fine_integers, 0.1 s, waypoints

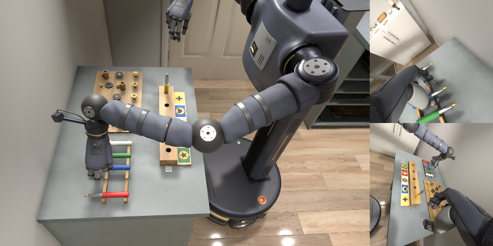R 348 -208 226, 0 0 -100, 69 73 0, 35, tips 15 22 124, 24 72 125, 6 72 125, -10 40 67, -21 39 60. L 689 210 47, 0 -25 -97, -13 -96 24, 30, tips 15 -25 124, 23 -69 125, 6 -70 125, -10 -40 66, -21 -39 60. Base. Camera 571 695 829, -19 -61 -77, -98 21 8
34794,-20760,22641,-11602,-29193,-65,3546,1507,2165,12436,2386,7195,12540,603,7227,12535,-986,4012,6652,-2149,3912,6010,68904,20979,4670,28869,-1903,307,2977,1457,-2458,12432,2345,-6918,12546,601,-6952,12505,-966,-4029,6577,-2104,-3881,5987,0,0,0

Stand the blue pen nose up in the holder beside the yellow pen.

34777,-20759,22657,-11603,-29193,-62,3498,1522,2151,12436,2390,7201,12538,601,7247,12541,-1001,4048,6604,-2083,3918,5962,68892,20858,4060,28857,-1914,304,2212,1457,-2908,12432,2345,-6468,12546,601,-6552,12505,-970,-4034,6561,-2111,-3908,5945,28,0,-2
